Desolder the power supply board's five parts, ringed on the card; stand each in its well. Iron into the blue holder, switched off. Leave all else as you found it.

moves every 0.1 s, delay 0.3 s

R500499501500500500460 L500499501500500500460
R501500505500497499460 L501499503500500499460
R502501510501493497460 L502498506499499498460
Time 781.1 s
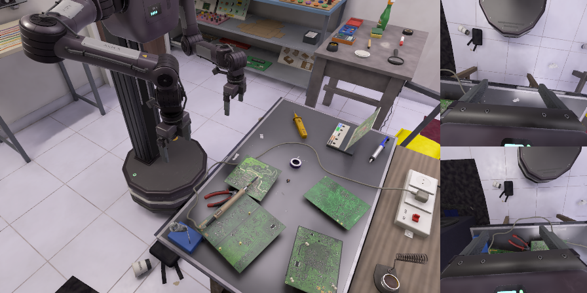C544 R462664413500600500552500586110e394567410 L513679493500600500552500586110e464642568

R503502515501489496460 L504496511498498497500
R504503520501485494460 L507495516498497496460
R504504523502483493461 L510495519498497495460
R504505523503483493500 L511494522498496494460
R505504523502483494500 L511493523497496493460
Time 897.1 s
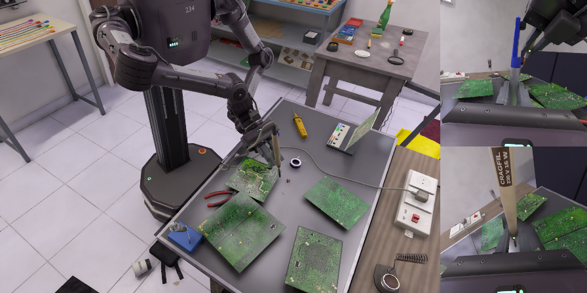C544 R544660394555554437417527451017e445583403 L544679417539496408408500461018e542645540

R497518500
R496512500
R496509500
hold
hold
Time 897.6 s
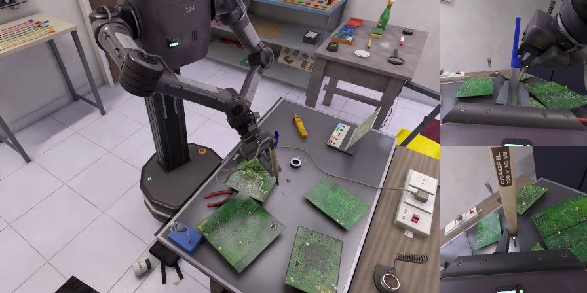C544 R544672394556555438418529452017e447588404 L544679417538497408408500462018e542645540

R496498500e507498503
R495490500
R493491502495495502500 L500498502497499500500
R489496505496491501500 L501504503497499502500
R487500509498488500500 L502507504497500504500
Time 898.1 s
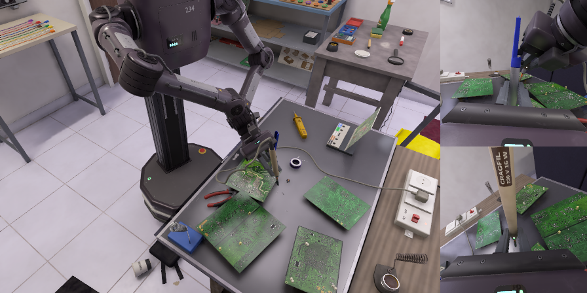C544 R544671394556556438417529452017e447587404 L544679416538496408408500462018e542645540

R489503515500489500500 L500511505498501505500
R493510523500493500500 L500510505498500504500
R497516529 L500507503498500503500
R499515527 L501504502498500502500
R498511521
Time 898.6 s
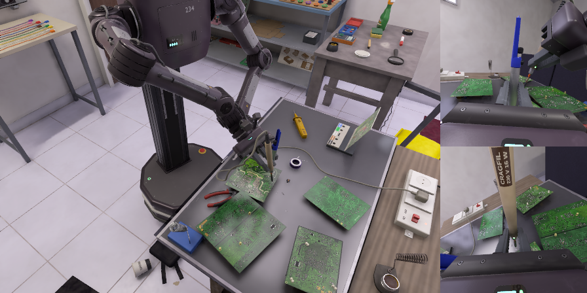C544 R539669398564554445426526439017e444578402 L545680417539491408408493462018e540646540

R496508514 L499501501500500501500
R496505509
L499499501
hold
R499499501
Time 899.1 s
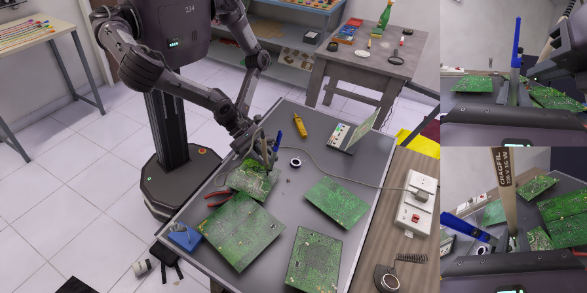C544 R538676410565554447427526437017e448585405 L546682418539490409408488462018e539647540

hold
hold
R499501500
R499503500 L499500501
R499504501
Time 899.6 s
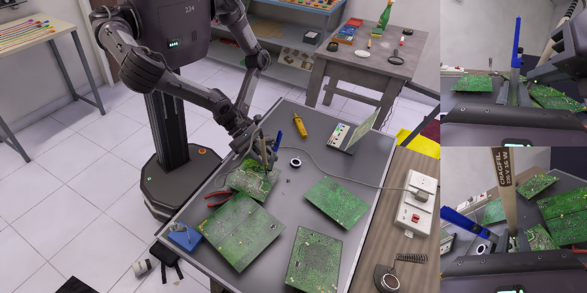C544 R537677411565554447427526437017e448585405 L546682418539491409408488462018e539647540

R498503502
R498501502
R498501502500500501500
hold
hold
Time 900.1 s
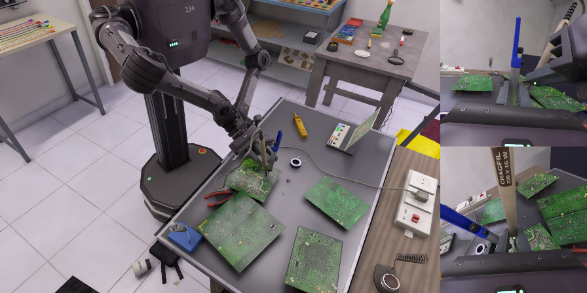C544 R537679411565553446427526437017e449586405 L546682418539491409408488462018e539647540

hold
hold
hold
hold
hold
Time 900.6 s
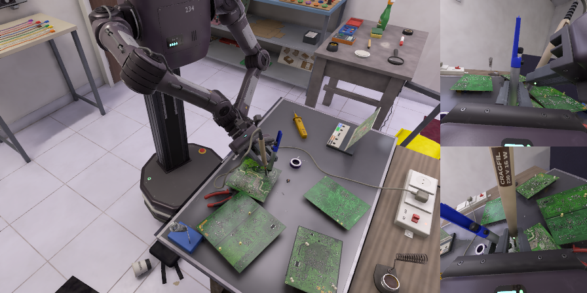C544 R537679411565553446427526437017e449586405 L546682418539491409408488462018e538647540

hold
hold
hold
hold
hold
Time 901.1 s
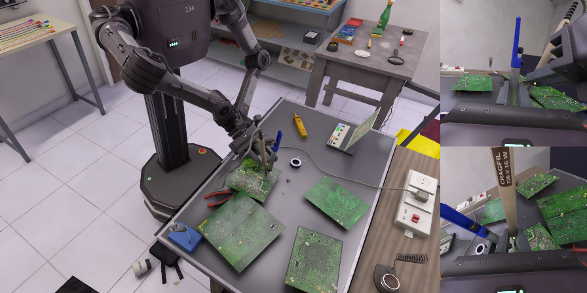C544 R537679411565553446427526437017e449586405 L546682418539491409408488462018e538647540

hold
hold
hold
hold
hold
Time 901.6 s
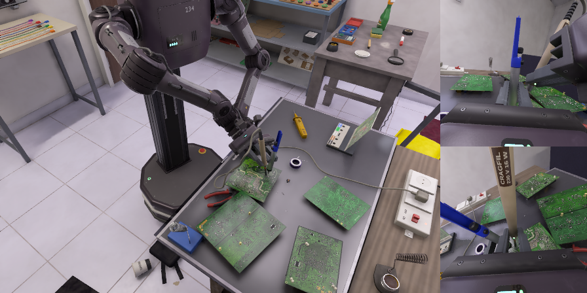C544 R537679411565554446427526437017e449586405 L546682418539491409408488462018e539647540

hold
hold
hold
hold
hold
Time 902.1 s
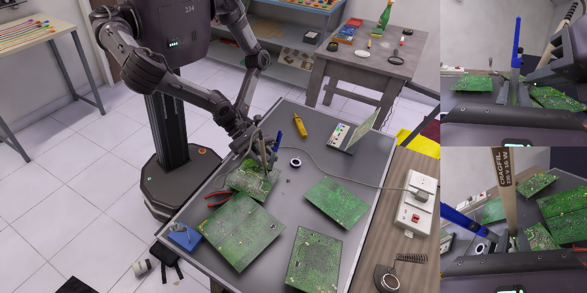C544 R537679412565554446427526437017e449586405 L546682418539491409408488462018e539647540

hold
R499500500 L499499500501500499500
R500496497 L497499497502500498500
R501492493 L495500495503500497500
R504490485 L492501493504500495500
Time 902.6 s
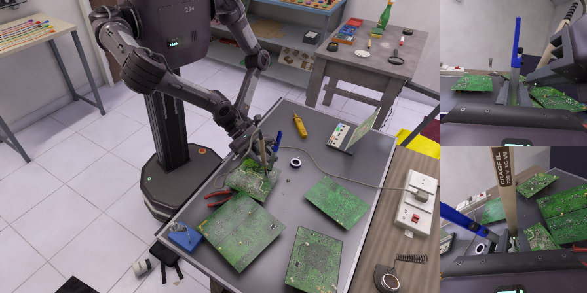C544 R537679412565554446427526437017e449586405 L546682418539491409408488462018e539647540

R506491479 L490501493505500493500
R505494486e502492501 L493504496504500495500
R503497498 L497507499
R504498504 L499505501
R505499504
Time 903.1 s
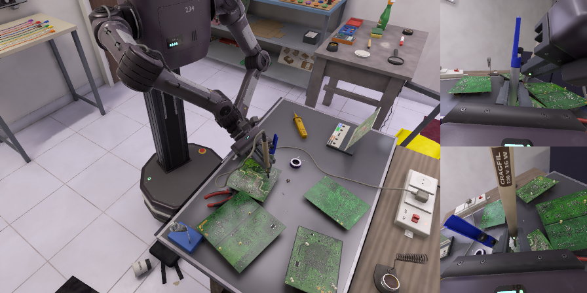C544 R539676405565554447427526437017e447583404 L543683415539494408408498461018e538648538

R503500503
hold
hold
R495487495500501500500 L498501500e505498498
R488475487500503500500 L498497499
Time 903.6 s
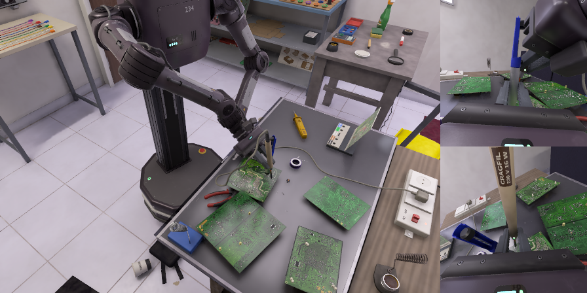C544 R541675405565554446427526437017e449583405 L542684415539493408408499461018e537648537

R481468475500508500500 L495493497
R477469468500511500500 L493491493
R483472468499510500500 L491492490
R493478473499507500500 L491492489
R504485479500504500500 L491493489
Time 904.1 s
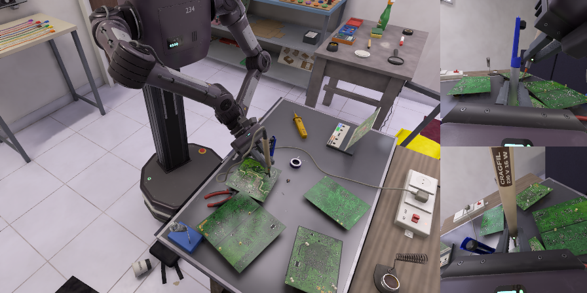C544 R537667399561554443423526442017e442580401 L542683414539495408408500461018e539647536

R509490484e505495501 L491494489
R505499490 L492494491
R499508493 L494495493
R496519497 L496497496
R498525500 L498497499
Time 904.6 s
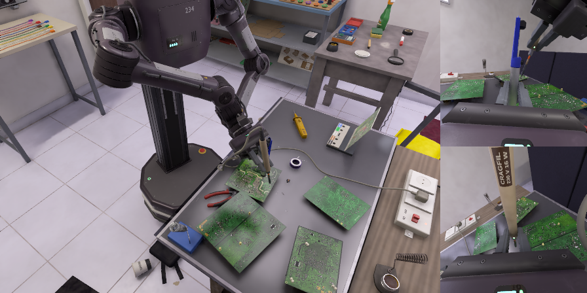C544 R535657385555554436417526451017e436577399 L537679408539495408408500461018e537648532

R498531501498500501500
R498531501
R498526501
R497519501
R497512501
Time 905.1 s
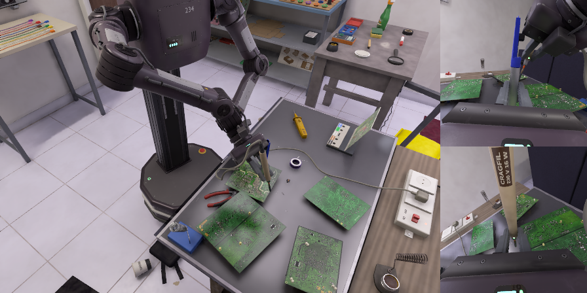C544 R535666383555555437417528451017e438581400 L536679406539496408408500461018e536649530

hold
hold
R497498500
R496490501495499503500e503495500
R493491502496495502500e498488499 L500498502497500501500
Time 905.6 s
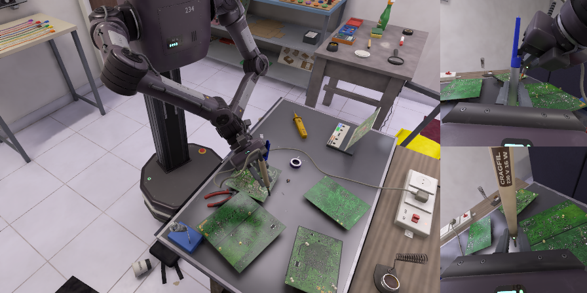C544 R535672383556555438418529452017e439583400 L536679406539497408408500461018e536649530

R490496505497491501500e491487497 L502504503498500502500
R488500510498489500500e484492495 L503508504498500504500
R489502516499489500500e482500494 L501511505497500504500
R493510524500493500500e489515495 L501509505497500504500
R498516529e498526498 L500506504498500503500
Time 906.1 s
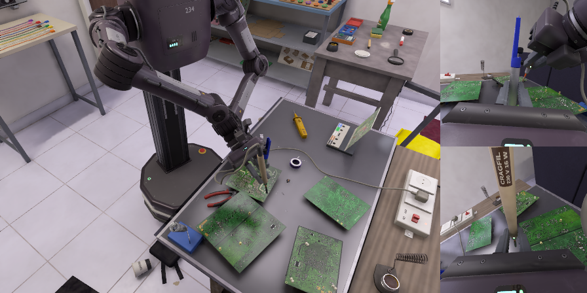C544 R533668384559555440420526445017e436579399 L536678406539493408408497461018e536649530

R499515527e505521501 L501504503499500502500
R498512521e508512503 L501503502499500501500
R498508515e507507502
R497505510
hold
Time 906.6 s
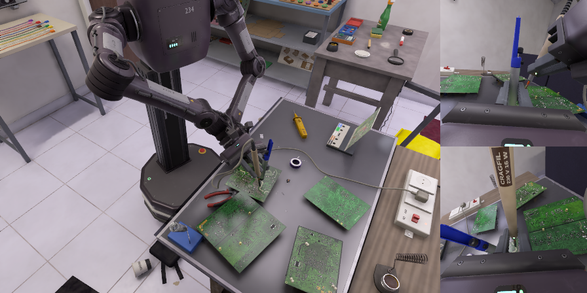C544 R529674396565554447427526437017e432586397 L537682407539491408408489462018e533650530

R499500502
hold
hold
hold
hold
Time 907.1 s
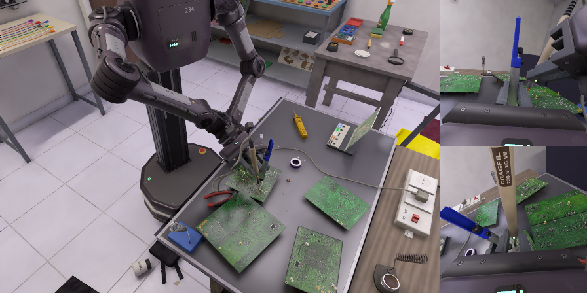C544 R529677400565554447427526437017e433588398 L537682408539491409408489462018e533650530

R499501500
R499503500 L499498501499500500500
R499503502
R498502502
R498501502
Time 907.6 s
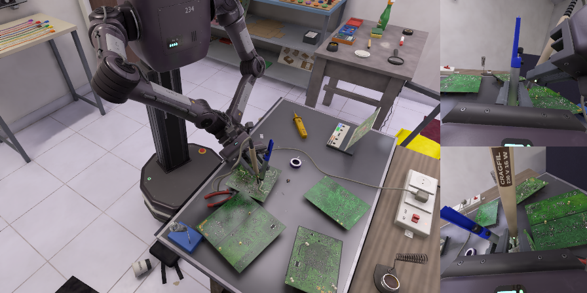C544 R529678400565554447427526437017e434588398 L537682408539491409408489462018e533650530

hold
R500500501
hold
hold
hold
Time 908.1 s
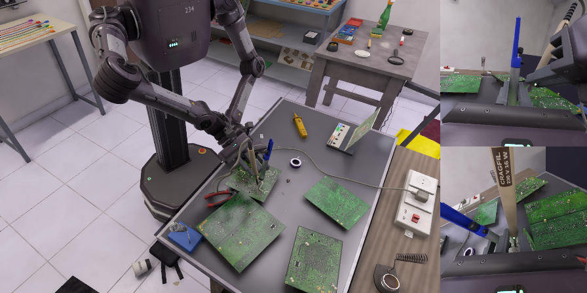C544 R528679401565554446427526437017e434588398 L537682408539490409408489462018e533651530

hold
hold
hold
hold
hold
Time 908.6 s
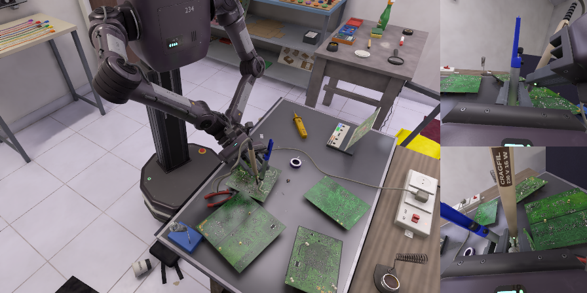C544 R528679401565554446427526437017e434588398 L537682408539490409408489462018e533651530

hold
hold
hold
hold
hold
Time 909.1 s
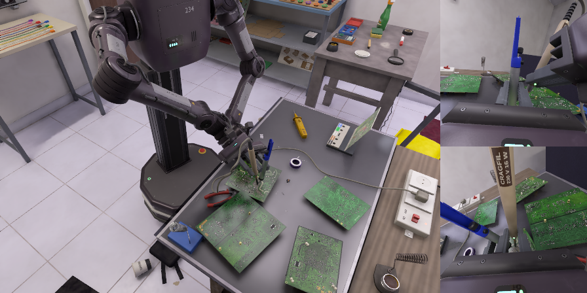C544 R528679401565554446427526437017e434588398 L537682408539490409408488462018e533651530

hold
hold
hold
hold
hold
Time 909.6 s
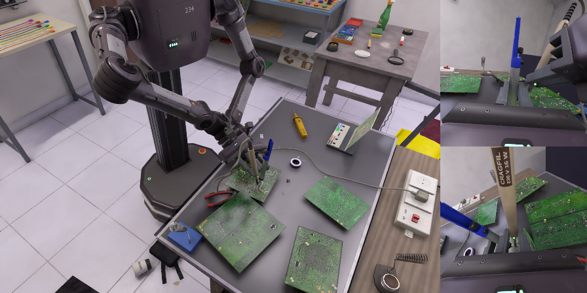C544 R528679401565554447427526437017e434588398 L537682408539490409408488462018e533651530

hold
hold
R500499500 L499499500
R500496498 L497500498501500499500
R501492493 L495500495503500497500
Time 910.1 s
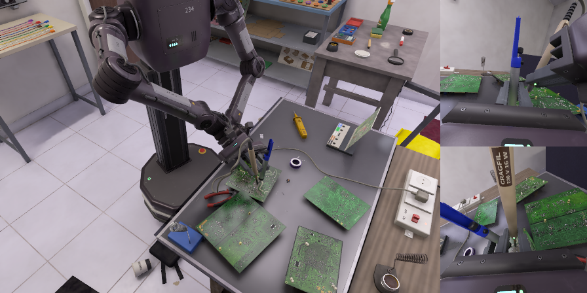C544 R528679401565554447427526437017e434588398 L537682408539490409408489462018e533651530

R504490485 L492500493505500494500
R506491480 L491501493506500493500
R505495487 L494505496504500496500
R504498498 L497507500
R505498504 L499505502
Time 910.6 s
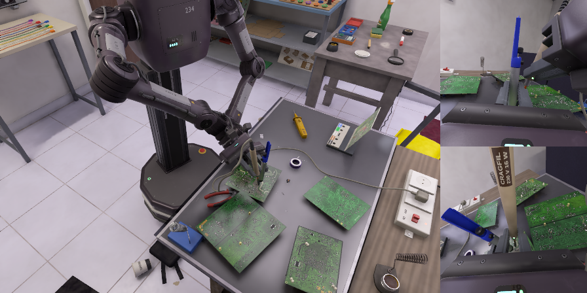C544 R529676397565554447427526437017e432587398 L535682405539492408408495461018e532651528

R505499505
R504500503
hold
hold
R500499502
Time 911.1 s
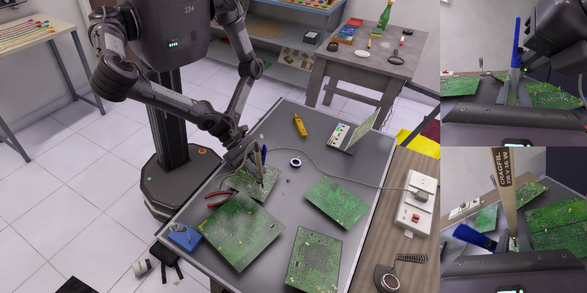C544 R532675394565554446426526437017e433587398 L534684404539493408408499461018e531651527

R499498501
R495489496500501500500 L498502501
R489478488500503500500 L498499501
R484472480500508500500 L499497502
R483470477500511500500 L499494502
